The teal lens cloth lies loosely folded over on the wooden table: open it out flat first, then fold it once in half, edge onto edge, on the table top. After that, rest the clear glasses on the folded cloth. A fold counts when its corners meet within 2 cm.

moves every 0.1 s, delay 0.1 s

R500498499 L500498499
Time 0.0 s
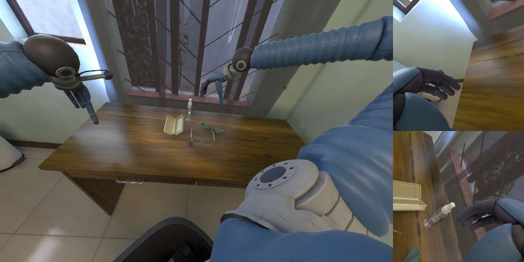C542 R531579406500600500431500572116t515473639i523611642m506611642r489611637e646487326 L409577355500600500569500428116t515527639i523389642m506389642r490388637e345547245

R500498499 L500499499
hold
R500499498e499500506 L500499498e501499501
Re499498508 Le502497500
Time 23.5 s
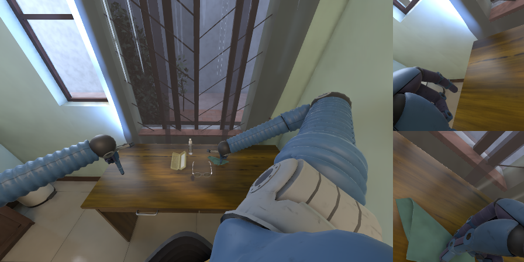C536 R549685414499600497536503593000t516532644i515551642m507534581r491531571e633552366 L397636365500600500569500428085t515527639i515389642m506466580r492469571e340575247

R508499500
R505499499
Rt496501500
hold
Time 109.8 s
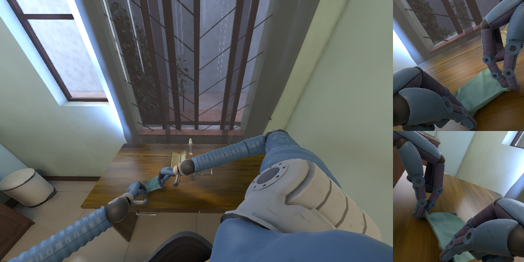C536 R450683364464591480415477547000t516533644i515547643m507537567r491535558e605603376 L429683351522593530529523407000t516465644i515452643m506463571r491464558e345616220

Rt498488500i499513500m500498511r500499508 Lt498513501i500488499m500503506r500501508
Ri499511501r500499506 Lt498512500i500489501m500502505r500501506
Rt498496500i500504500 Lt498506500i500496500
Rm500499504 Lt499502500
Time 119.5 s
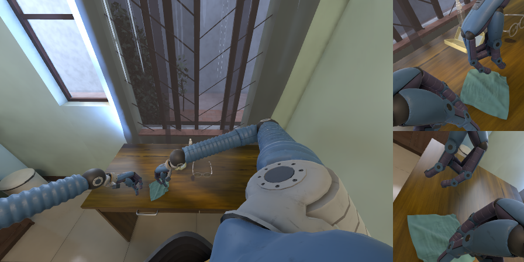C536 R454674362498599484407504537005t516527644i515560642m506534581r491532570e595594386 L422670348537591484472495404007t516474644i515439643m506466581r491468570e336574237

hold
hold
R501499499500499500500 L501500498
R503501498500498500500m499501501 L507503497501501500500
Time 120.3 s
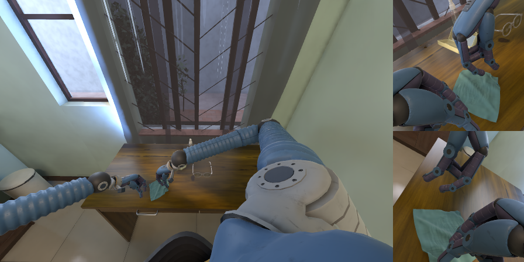C536 R456677361499599485406504533004t516528644i515560642m506534582r491532570e596593385 L428674347536592485471496404007t516474644i515439643m506466581r491468570e337576239

R504508497t499494499 L521512497502501502500e508509513
R503509498501498500500 L517514496502501502500e507511510
R502509498500499500500 L513514497e507513508
R501508498 L507514498
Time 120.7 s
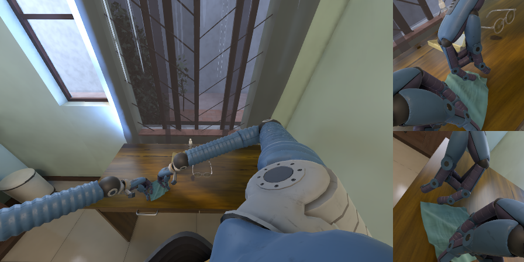C536 R458681360499599485404503528005t516528644i515560642m506534582r491532570e597593384 L436680346533594487470497405007t516474644i515439643m506466581r491468570e340580243

R500506498 L502511499
R499504499 L500507498m501500500
hold
R500498499
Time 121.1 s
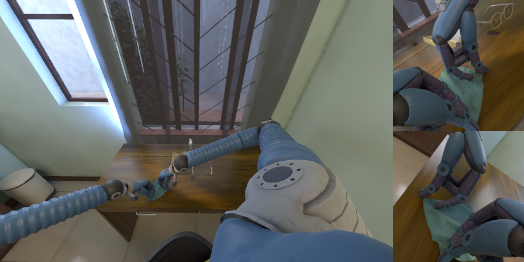C536 R458685360499599485404504528005t516527644i515560642m506534582r491532570e597595384 L437685346533594487470497405007t516474644i515439643m506466581r491468570e341584244

L500498499
Rt499495500m500500499
hold
R500499498 L501499499
R500501498t499498500 L501501498m499499501
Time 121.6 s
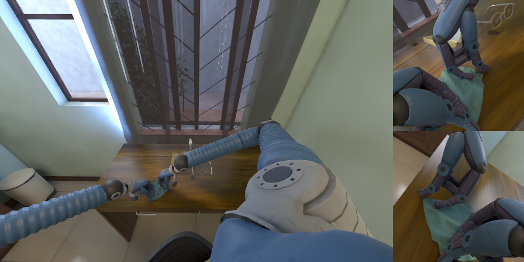C536 R458684360499599485404504528008t516524644i515560642m506534582r491532570e597595384 L437685346533594487470497405006t517474644i515439642m506466581r491468570e341584244

R500502498 L501502498
R500502498 L501502498
R500502498 L502503498
Rt499499500m501500499 Lm501500500
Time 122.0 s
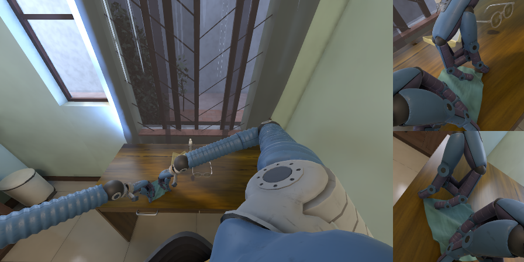C536 R458685360499599485404503528008t516524644i515559642m506534581r491532570e596596384 L437685346533594488470498405006t516474644i515440642m506465581r491468570e341585244

hold
R501502499 Lt498504500m501500499
hold
R501502498t498499500i499502501 Lt497505500
Ri500502501
Li500499501
Rt498499500 Lt497503500
Rt499503500i500498501 Lt498497500i500502501
Rt499505500i499496501 L502503497t499495500i500503501
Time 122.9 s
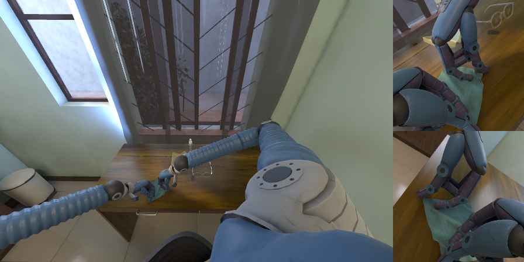C536 R458685360499599485404503528008t515523644i515559642m506534581r491532570e596596384 L438686346533594488470498405008t516477645i515441642m506466581r491468570e341585244

R500502497 L503502497i500504501
R500502496t499505500i500495500 Lt499496499i500504500
Rt499505500i500495500 L503502497t499496499i500505500
R501502496i500495500 Lt499496499i500505500
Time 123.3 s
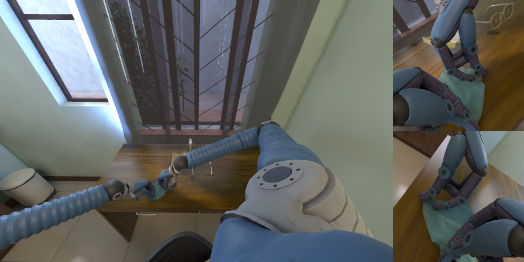C536 R457685360499599485404503528001t515527644i515554642m506534581r491532570e596596384 L438685346533594488470498405002t516472644i515445642m507465580r491468570e341586244

Ri500496500 L503502497t499495499
R500502496t499504499i500496500 Lt498495499i499504500
Ri500496500 L502502498t498495499i499504500
R500501497t500505500i500497501 L502502498t498495499
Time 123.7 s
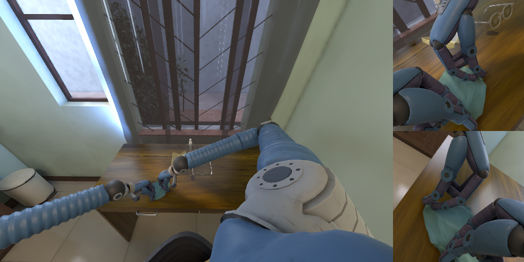C536 R457686359499599485404503528000t515530644i515547641m506534581r491532570e596596384 L439685346533594488470498405000t517466644i515450642m507465580r491468570e342586244

Rt500505500i500497501 Lt498495499i500504500
Ri500496500 Li500505500
Ri500496500 Lt499496500i501503499
Ri500500499 Lt499489499i502510496m500501497r500500497
Rt500505500i501496498m500500499 Lt500482498i503515493m500500496r500500496
Rt500511499i502490495m500500496r500500497 Lt500481498i503516493
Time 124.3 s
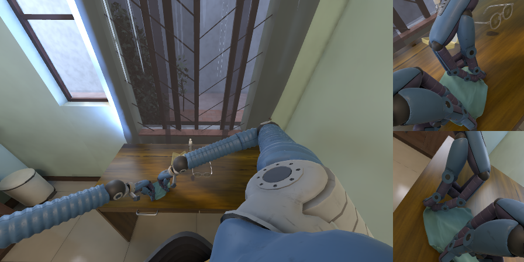C536 R457685359499599485404503528000t516530644i515544643m506535581r491532570e595597384 L439685347533594488470498405000t516466644i515452642m507464580r491468570e342586244

R501500499t500518499i503484493r500500496 L501502496m500500496r500499496
Ri503484492m500500496 L501501496m500500496r500499496
R501499498m500500496r500501496 Lm500500496
Rt500518498r500501496 Lm500500496r500499497
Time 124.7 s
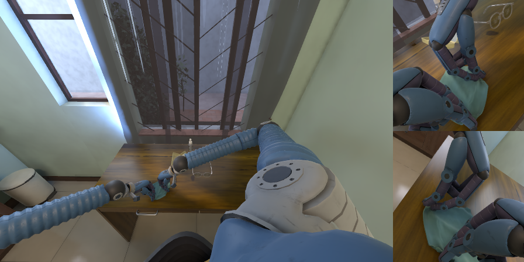C536 R457685359499599485404503528000t516530644i517544642m506535579r491532567e596596384 L439685346533594488470498405000t517465644i517452642m506464577r491468564e342586244

Rm501500496 Lm500500496r500499497
Rm501500496r500501497 Lr500499497
Rr500501497 Lm500500496r500499497
R501499499m500500496r500501497 Lr500499498
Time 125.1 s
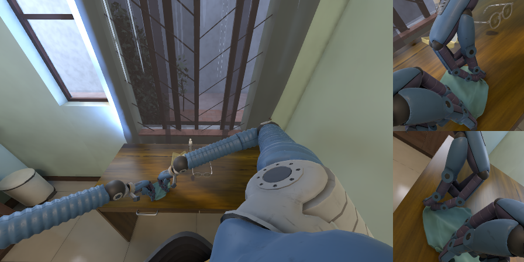C536 R457685359499599485404504528000t517531644i518544642m507535577r491533562e596596384 L439686346533594488470498405000t517465644i517452642m506463575r491466560e342586244

Rr500501497 L501500498500499500500m500500496r500498498
R500497501499502501500m500500496r500501498 L501499499500497500500m501500496
R500494502498505501500m500500496r500502498 L500497500500494499500
R500491504497507501500 L498494501499490499500m501500496
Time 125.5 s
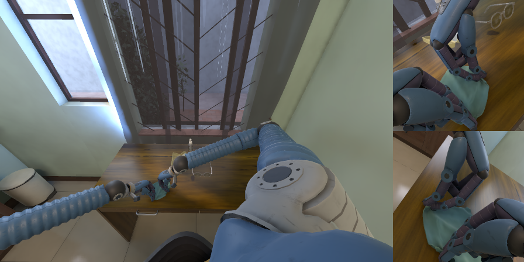C536 R457685359498599484404503529000t517531644i518544642m506535576r491534559e596596384 L439685346533594488472498404000t517465644i517452642m506463572r491464558e342587243

R499489505495509502500t499515499i500486493m500500496 L496491502499486498500t499485498i501514494
R498487507494511502500t499510500i499491496 L497490502500484497500t498490499i500509496
R499486508494512502500t499508500i499493497m501500496 L497489502500483497500t498492499i500508497m500500496
R499486510494513503500r500500501 L496489503499483498500t498491499i500508496
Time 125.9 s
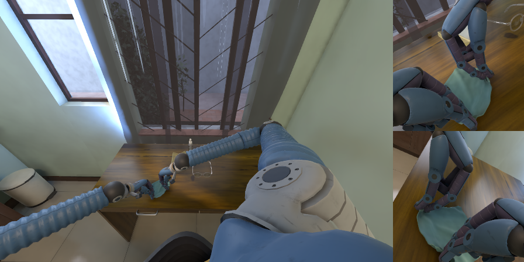C536 R457681361494597478409504541000t516530644i517544642m506535574r491536557e598595383 L438683348538592494490497401000t517465644i516452642m507464571r491464558e341595236

R499487510494513503500 L496489504499483497500e504521489
R498487511495514503500 L495489506500483496500t499490499e504520489
R497488512496514503500r500499500 L494488508501484495500t499491499i501508497m500500496r500500501e505520489
R496490513497514502500 L493487510502485494500e505517491
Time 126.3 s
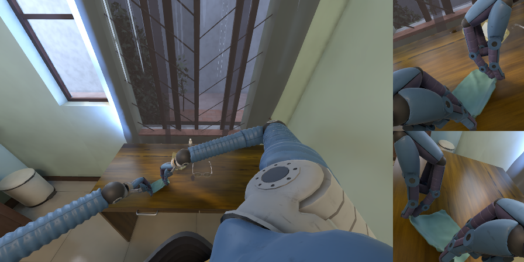C536 R456676366485595471419505558000t515530644i516544642m506535574r491536558e602593382 L437678350543590503516495401000t516465644i515451642m506464570r491464558e342605230

R496493513496513501500 L492489512502487493500t499491499
R495498513496510500500 L492494515500489494500
R495501513496508498500 L492498516498491495500
R496502510497506497500 L494501515497494496500
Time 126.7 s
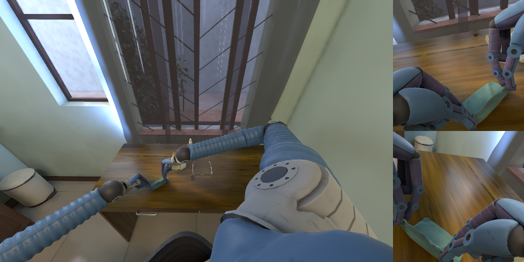C536 R454674372477592469431507572000t515530644i516544642m506535574r491535558e602594382 L434674357549586513534494406000t516465644i515451642m506464569r491464559e344611227

R498501506498504498500 L495502511496496497500
R499500502499502499500 L498500505
L500499500500499500500
hold
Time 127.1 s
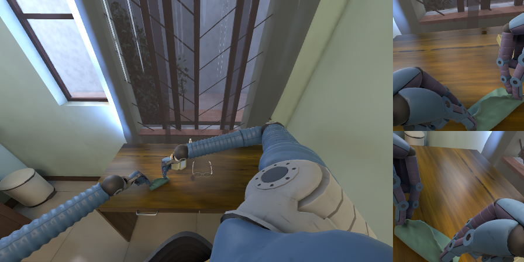C536 R452675375478592467436512576000t516530644i516544642m506535574r491535558e600596382 L432675362553584512540488409000t516465644i515451642m506464569r491464559e346611230

hold
R499501503499499497500 L499501503498500498500
R498504508497497495500 L497503508495499497500
R497505512496495493500 L496505513492498495500
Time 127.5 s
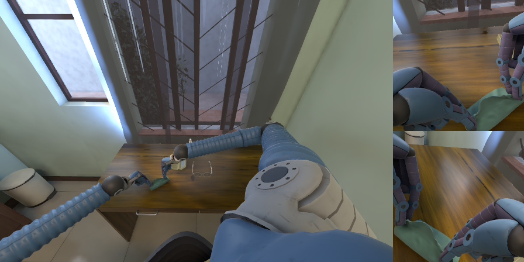C536 R452675376480592466436513575000t516530644i516544642m506535574r491535558e599596383 L432676362553584512540487409000t516465644i515451642m506464569r491464559e346612231

R497506514495494492500 L495507514491498494500e505490523
R496507514494494491500 L495508513490499494500e506490523
R496508513494495490500 L494509511490499494500e508495521
R495508510494496490500t500509499i501492496 L495509509490499493500e509498519
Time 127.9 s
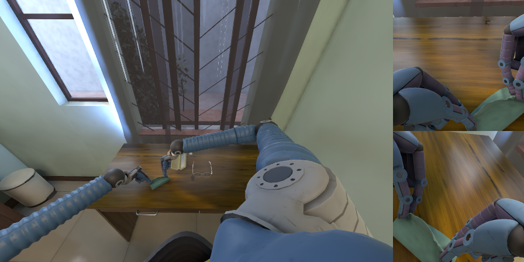C536 R452679381493590458432527568000t516530644i516544642m506535574r491535558e592596386 L430679368560580502541472413000t516465644i515451642m506464569r491464559e348608239

R496509507494496491500t500508500i501493497 L495509506490500493500
R496507504495497493500 L497506504492500495500
R498504503496498495500t500508500 L498503502495500497500
R499501501 L499500500497500498500
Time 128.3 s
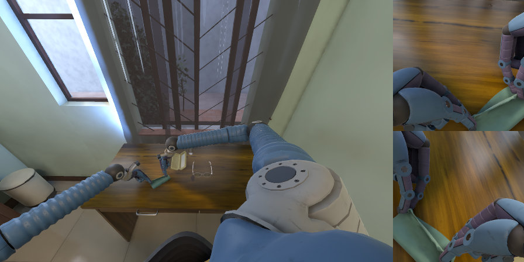C536 R451683384507586450433541561000t516530644i516544642m506535574r491535558e584598388 L429683370567574491538456419000t516465644i515451642m506464569r491464559e351608245

R500499499500500499500 L500499499
hold
R500498499
hold
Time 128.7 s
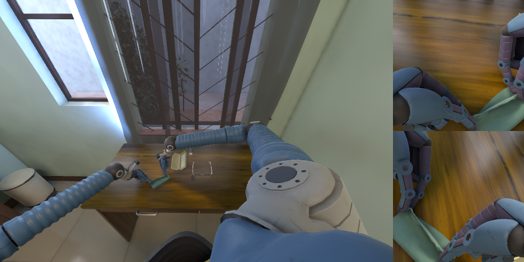C536 R451684385510585448433544560000t516530644i516544642m506535574r491535558e582599388 L429684371569572489537453420000t516465644i515451642m506464569r491464559e352608246

R499499501501499499500 L501499499500498500500
R499499503502498498500e493498503 L501499500500496500500
R499498504502498498500 L501499500501496501500
R499498503 L501499499501497501500
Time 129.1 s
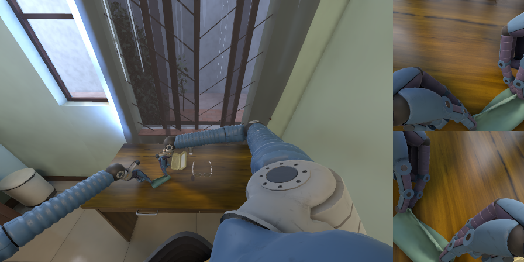C536 R451684386512586450433544560000t516530644i516544642m506535574r491535558e581599389 L429684371569572492540453421000t516465644i515451642m506464569r491464559e352608245

R500499501501499499500 L501499499500498500500
hold
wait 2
Rt499507499i500494497r500500501 Lt499493499i501506497m501500499r500501501
Rt499502500i499502499m500499501r500498505 Lt499499500i501501498m501502503r500503505
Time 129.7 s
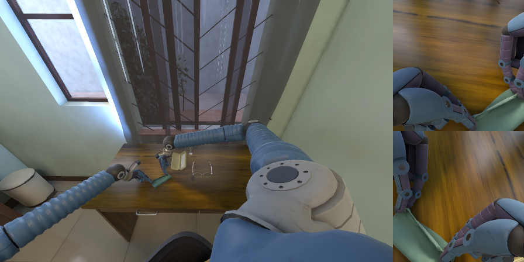C536 R451684387514586451433545559000t516530644i516544642m506535574r491535558e580598389 L429684371569572493542453422000t516465644i515451642m506464569r491464559e352609245

Rt499497500i499510500m500498504r500499508 Lt499507501i500494500m500501504r500504508
Rt499495500i500513500m500498505r500499508 Lt499509501i500492500m500502509r500503510
Ri500512501m500499504r500499507 Lt498509501
Ri500506500m500500503r500498505 Lt498505500m500500506r500500504
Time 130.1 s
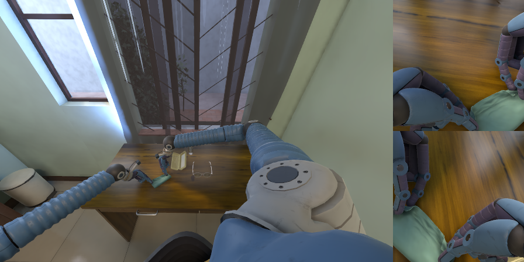C536 R451684387514586451433545559001t516528644i515554642m506533577r491534567e580598389 L429684371569572493542453422000t517471644i515445642m506466574r491469568e352609245

Lm500500503
Rm500501502 Lm500500503
Ri500501501
Lm500500503
Li499499501
Ri499501501
Li499498501
R500498498501501501500t499496500i499504500
R500497498503503502500t498495500i499506500
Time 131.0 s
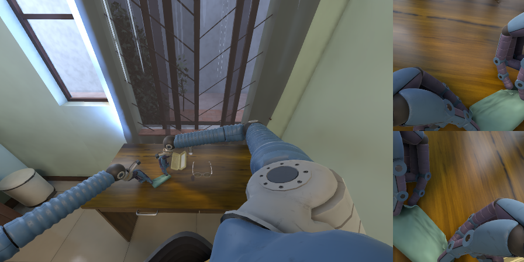C536 R451684387514586451433545559003t516527644i515557642m506534578r491532570e579598389 L429684371569572493542453422004t516474644i515444642m506467577r491468570e352609245

R501496498505505504500i499507500
R502494498507507505500t499497500i500506501
R503493498508508506500
R502494497510510507500i500499500
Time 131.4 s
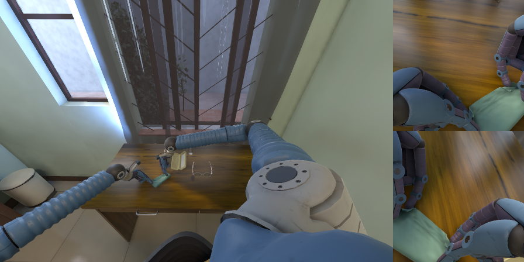C536 R451683387506590456435537567010t516523644i514563642m506534579r491532570e583598388 L429684371569572493542453422004t516474644i515444642m506467577r491468570e352609245

R502495497510511508500
R503497497509512508500i500497499 Li499497500
R503498496509512508500
R502500495508511507500
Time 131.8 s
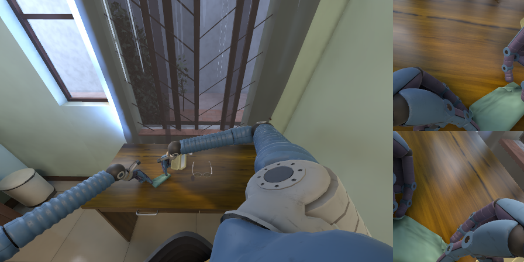C536 R451682387490595469444520580010t516523644i515563642m506534579r491532571e590598386 L429684371569572493542453422004t516474644i515443642m506467577r491468570e352609245

R502500496507509506500i500499500
R501499497505508505500 Lm500499503
R501501498503505504500
R501505498502502502500
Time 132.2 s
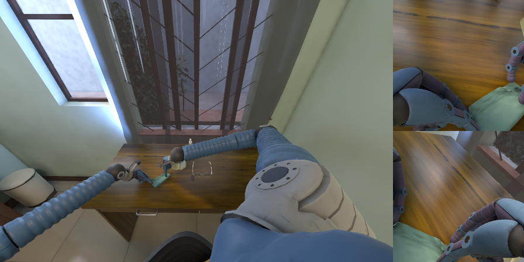C536 R451682387477596481455507589010t516523644i515562642m506534579r491532571e594601383 L429684371569572493542453422004t516474644i515443642m506467577r491468570e352609245

R500505499
hold
R500499499 Li500497502
hold
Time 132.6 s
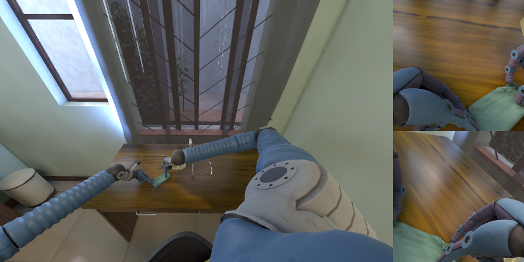C536 R451685387475595483456505590010t516523644i515562642m506534579r491532571e594603382 L429684371569572493542453422004t516474644i515443642m506466578r491468570e352609245

hold
R499497500 L501499499
R497496502t499502500i500498500 Lt499499500i500501501
R496496503t499505500i500495500 Lt499495499i500505500
R496498503e494500503 Li500506500
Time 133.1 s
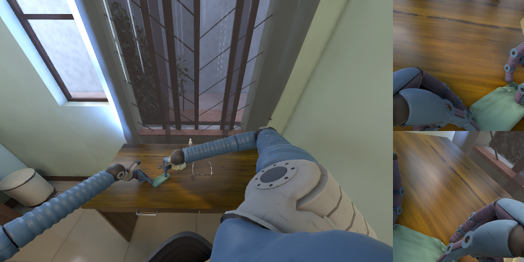C536 R450684388475595483456505590008t516524644i515561642m506534579r491532571e594603382 L429684372569572493542453422003t516474644i515444643m506466578r491468570e352609246

R497499501t498505500i500495500 L501499499t498495499i499506499
R498500499t498504500i500495500 Lt498495499i500506499
Rt499504499i500495500 L500498499t498495499i500506499
Ri500494500 Lt498495499i500505500
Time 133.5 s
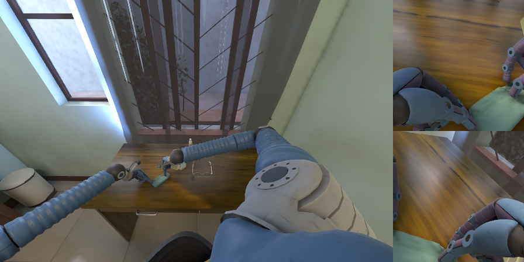C536 R449684388475595483456505590001t516529645i515555643m506534579r491532571e593602383 L429684371569572493542453422000t517467644i515451642m506465579r491468570e352609245

Rt499503499i500494499 Lt498495499i500505500
Rt499505499i500494499 Li500506500
Rt499505500i500494500 Lt499495499i501506499
Rt499505499 Lt499495499
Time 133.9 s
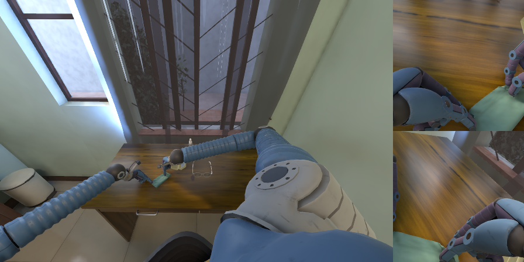C536 R449684388475595483456505590000t517533644i515549642m506535579r491532571e593603383 L429685372569572493542453422000t516464643i515454644m506465579r491468570e352609245

Rt498505499i500495500
Ri500494499
Rt498505499
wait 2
R501492499t498501500i500501499 L498492500t498499500i500500498
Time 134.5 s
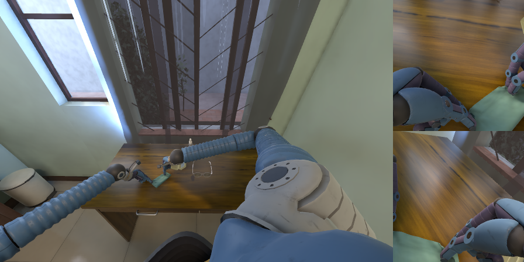C536 R449684388475595483456505590000t516535644i515546644m506535579r491532571e593603383 L429685372569572493542453422000t516464643i515453644m506465579r491468570e352609245

R501487499t498497500i500505498 L497486500t498503500i500497498
R501488500500498500500t498494501i500508499 L498487499501497502500t498506501i500494498
R501492501500495500500t499491501i500511500 L501493497502493504500t499509501i500491499
R502493502500492500500i500509500 L502496496503490506500t499510501i500490500
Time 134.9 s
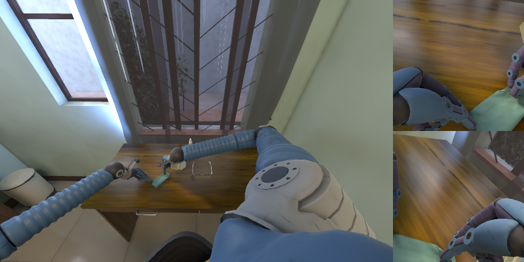C536 R449681388475595483455505589000t516532644i515550642m506535580r491532571e594601383 L429681372568573495544454423000t516466644i515451642m506465580r491468570e351607245

R502493502499490499500t499495500i500505500 L502495496504488508500e499500498
R502492502499488499500 L503495496505487509500e501503498
R502492503500486500500 L503494496505486509500e504508499
R503492503500486500500 L504495495505486508500e506511500
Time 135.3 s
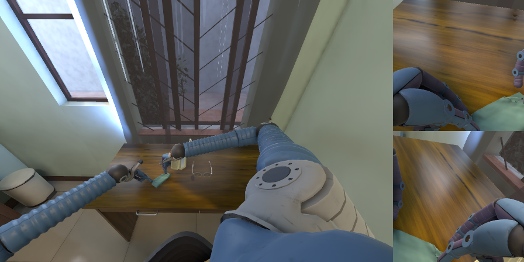C536 R450679389479595479443506582005t516526645i515558642m506534580r491532571e595597384 L429680372559580510561464429006t516474645i515441642m506467580r491468570e350607243

R503492503499486500500t499499499m500501501 L504495496505486509500
R503492503499486500500 L505496496504486509500t499502499m500499501
R503492503499486500500 L505495496504486509500
R503493503500487499500t499497499 L504495496505486509500
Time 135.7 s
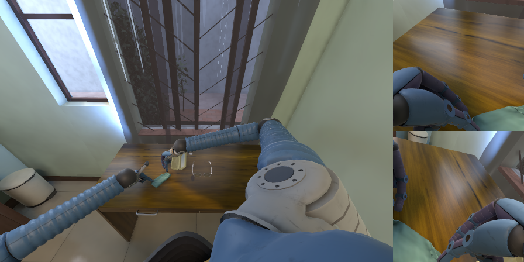C536 R452676391484595474427506568004t516527644i515558642m506534580r491532571e596591385 L430679371545585527578477442006t516475645i515441642m506467580r491468570e353612243

R502493502500488499500m500500501 L504496496505487508500e512511509
R502494501499490499500 L505496497504489507500t499503499m500499501e511508511
R501495501499492500500 L503497498503491506500
R501495501500494500500 L502498498502494504500
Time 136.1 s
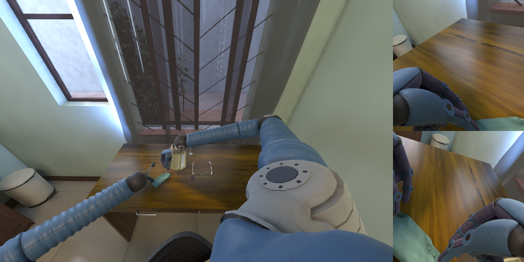C536 R453674392490595471416508554003t517528644i515558642m506534580r491532571e596588387 L430677371528587540590491457005t516473644i515440642m506466581r491468570e357617246

R501496499500496500500 L502498498501496503500
R500497498500498500500 L501498498
hold
Rm500501501
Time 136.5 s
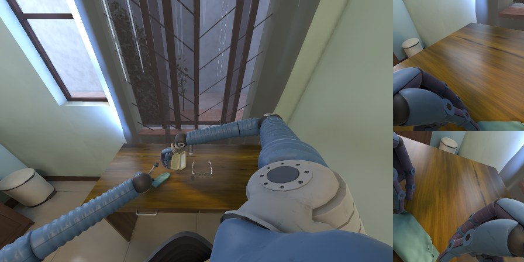C536 R453673393492595470413508548003t517528644i515558642m506534581r491532571e596587387 L431677371521588543593496463004t516473644i515440642m506466581r491468570e359618247

hold
L500499499
L500503498m500499501
L499508498
L499510498
